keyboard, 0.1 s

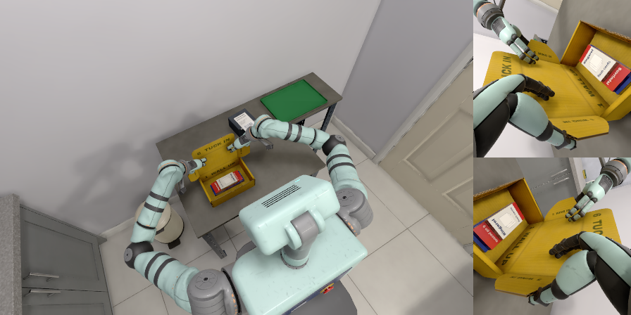R -50 865 591, -16 91 38, -93 0 -38, 66, tips 10 2 105, 18 79 107, 5 82 105. L -240 865 487, -23 91 34, -82 0 -57, 69, tips 10 0 105, 18 -81 106, 5 -83 105. Base. Camera 1852, -6 85 53, 100 7 0

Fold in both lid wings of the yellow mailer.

R> a1 s3 e4 x3 L> d4 s1 q4 x6
